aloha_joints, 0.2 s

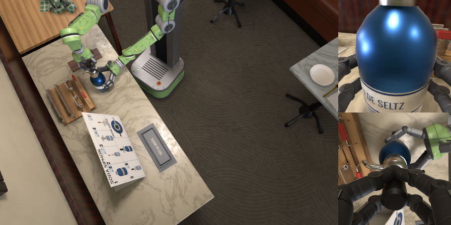R joints -24 38 27 48 120 148 -7, 602 31 1075, 0 0 -100, -86 50 1, 0, tips 19 -7 143, 18 6 144, -18 9 145, -18 -9 145. L joints -24 1 -7 75 48 20 36, 595 34 887, 97 -17 -17, -17 -98 0, 82, tips 19 50 147, 18 -48 147, -18 -48 147, -18 50 147. Torso joints 827. Base. Camera 872 798 2180, -27 -20 -94, -60 80 0
[-0.422, 0.025, -0.128, 1.310, 0.836, 0.355, 0.621, 0.65, 0.019, 0.050, 0.147, 0.018, -0.048, 0.147, -0.018, -0.048, 0.147, -0.018, 0.050, 0.147, -0.411, 0.669, 0.466, 0.835, 2.091, 2.590, -0.115, 0.00, 0.019, -0.007, 0.143, 0.018, 0.006, 0.144, -0.018, 0.009, 0.145, -0.018, -0.009, 0.145, 0.827, 0.000, 0.000, 0.000]

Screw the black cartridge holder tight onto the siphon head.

[-0.422, 0.024, -0.128, 1.310, 0.834, 0.356, 0.629, 0.53, 0.019, 0.028, 0.145, 0.017, -0.013, 0.141, -0.019, -0.013, 0.141, -0.019, 0.011, 0.141, -0.409, 0.695, 0.391, 0.905, 2.050, 2.639, 0.288, 0.00, 0.019, 0.003, 0.140, 0.018, -0.009, 0.136, -0.018, -0.010, 0.135, -0.018, 0.011, 0.135, 0.827, 0.000, 0.000, 0.000]
